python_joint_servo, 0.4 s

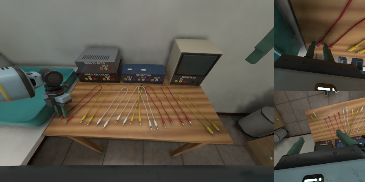R joints 162 61 -95 106 -59 115 -129, 401 -334 372, 0 0 -100, 0 100 0, 110. L joints 125 59 -116 94 100 -92 -160, 438 405 22, -40 9 -91, -22 -98 0, 28. Torso joints 380. Base. Head 0 49. Camera 202 0 480, 66 0 -75, 0 -100 0
right.servo_j([2.824, 1.064, -1.656, 1.847, -1.038, 2.004, -2.255])
right.gripper.move(0.110)
left.servo_j([2.182, 1.025, -2.017, 1.636, 1.754, -1.608, -2.794])
left.gripper.move(0.028)
torso.move(0.380)
base.move(0.000, 0.000, 0.000)
head.move(0.000, 0.852)

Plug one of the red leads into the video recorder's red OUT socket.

left.servo_j([2.170, 1.020, -2.017, 1.629, 1.749, -1.598, -2.796])
